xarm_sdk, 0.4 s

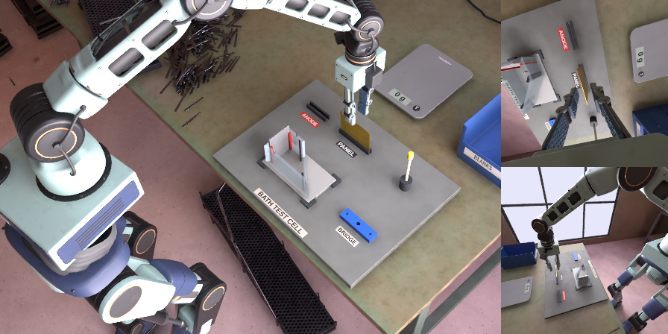R 585 -286 139, 0 0 -100, 99 -16 0, 30. Camera -216 -786 1290, 38 43 -82, 64 -76 -9
arm.set_servo_cartesian([585.1, -286.1, 138.7, -179.9, 0.3, 81.1])
arm.set_gripper_position(185)

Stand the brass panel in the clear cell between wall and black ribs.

arm.set_servo_cartesian([585.3, -287.2, 113.3, -179.9, 0.3, 80.5])
arm.set_gripper_position(182)
